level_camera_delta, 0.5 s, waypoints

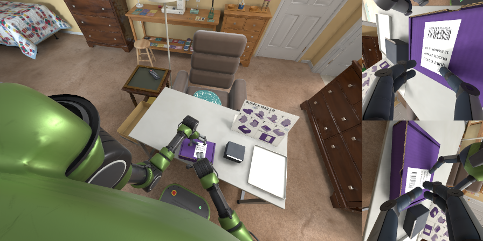R 118 826 257, 6 68 73, -9 -73 68, 1, tips 0 -9 143, 12 9 145, -12 9 145. L 140 850 362, 63 76 -17, -73 65 20, 48, tips 0 44 148, 12 -21 147, -12 -21 147. Base. Camera 1690, 0 84 54, 100 0 0

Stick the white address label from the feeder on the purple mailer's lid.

R494521533473424463508t500496502i500504502m500504502 L396519515495500481482t500481498i500500500m500500500 B500500500
